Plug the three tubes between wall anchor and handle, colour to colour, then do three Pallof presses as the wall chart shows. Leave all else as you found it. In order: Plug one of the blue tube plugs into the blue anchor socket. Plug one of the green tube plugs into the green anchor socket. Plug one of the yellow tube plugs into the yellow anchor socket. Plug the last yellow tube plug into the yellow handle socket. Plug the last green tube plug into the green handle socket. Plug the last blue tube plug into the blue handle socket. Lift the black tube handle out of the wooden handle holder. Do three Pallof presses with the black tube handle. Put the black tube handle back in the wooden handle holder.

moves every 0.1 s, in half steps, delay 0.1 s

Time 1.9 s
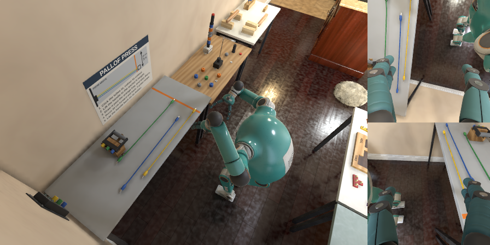C554 R580802489447562443419483556126t500425646i512574647m488574647e636822565 L542744407495595530589518457126t500575645i512426647m488426647e577734340

hold
R500494500e476520477 L500494500e484506497
R500482500e476510473 L503482499e458508494
R501468498502500501500e507466498 L501468496502500501500e448500493
R501454498e531426519 L503454497e460482495
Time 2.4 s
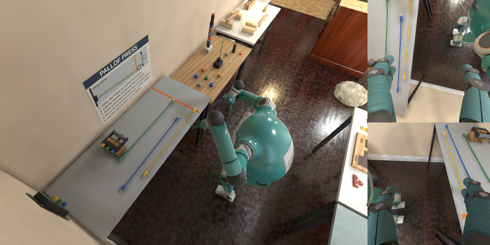C554 R580799489447562443419483556126t500425646i512574647m488574647e633824561 L542741407495595530589518457126t500575645i512426647m488426647e573734340

R502442501501500503500e538412524 L505444498501500503500e478462501
R502442501e536416519 L505444498e494454500
R503450499e533428509 L503450497e501454496
R501456498e533438503 L501458498e506452494
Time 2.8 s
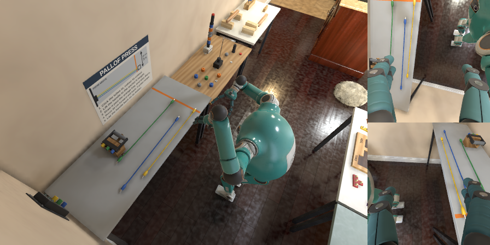C554 R581787489446562443419481556126t500425646i512574647m488574647e640806566 L543729406494595531588520457126t500575645i512426647m488426647e568727339

R500456500500500500500e534438501 L501458498502500501500e513450492
R502456501e534436499 L503456499e518448491
R502462501e537440496 L503460499e522446493
R500464500e539444492 L500464500e526444492
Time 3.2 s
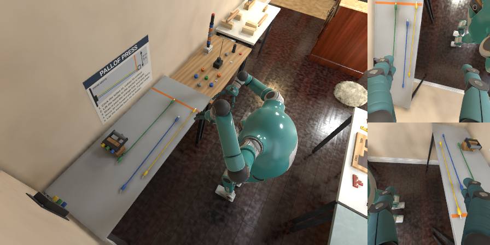C554 R581777489446562443419481556126t500425646i512574647m488574647e646792566 L544719406494595532588520457126t500575645i512426647m488426647e570716338

R498468499e542444489 L495468502e529440495
R497480501499500497500e547450487 L492478504499498497500e533438497
R497498503e537470490 L489494507497498497500e520458503
R497508503497500497500e518492498 L489506507
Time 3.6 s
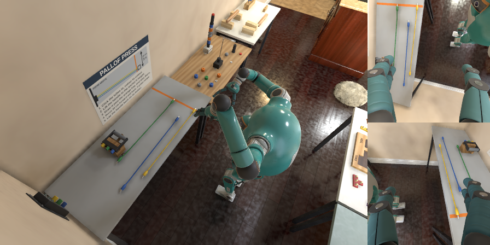C554 R581771489446562443419482556126t500425646i512574647m488574647e655779564 L543713406494595531589519458126t500575645i512426647m488426647e577703337

hold
hold
hold
R503496499
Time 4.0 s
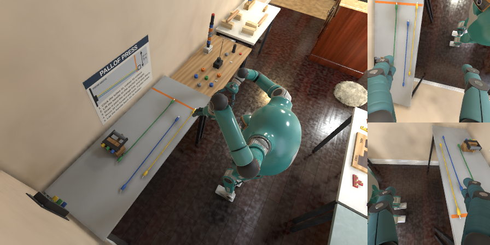C554 R580772490447562442419484556126t500425646i512574647m488574647e657779563 L541714407495595530589518457126t500575645i512426647m488426647e577701338

hold
hold
hold
hold
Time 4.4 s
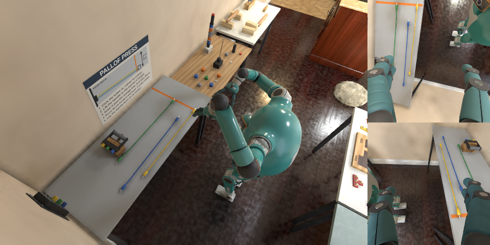C554 R580772489447562442419484556126t500425646i512574647m488574647e657779563 L542714407495595530589518458126t500575645i512426647m488426647e577701337

hold
R502502505502502501500t500501500i500499500m500499500 L496504499501500498500t500499500i500501500m500501500
R509516530504506495500t500509500i500491500m500491500 L477528492504494495500t500491500i500509500m500509500
R516532558504510489500t500512500i500488500m500488500 L455556482505486491500t500488500i500512500m500512500
